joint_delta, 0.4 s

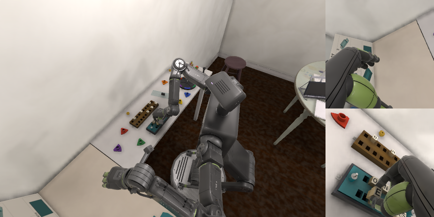R joints 109 12 -115 123 -117 86 -50, 403 -24 77, 3 -1 -100, 96 -27 3, 6, tips 15 31 124, 16 59 126, 7 45 62, -10 43 56, -22 42 51. L joints 29 109 7 94 109 -87 6, 349 491 380, 0 0 -100, -100 0 0, 96, tips 15 12 123, 21 -106 124, 4 -106 125, -13 -107 122, -28 -104 102. Torso joints 346. Base. Camera 131 643 1087, 21 -60 -77, -94 -33 0

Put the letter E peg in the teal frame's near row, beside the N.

R487495489497484498510494t502516495i503484494m500499501r500499501l500500500 B500500500
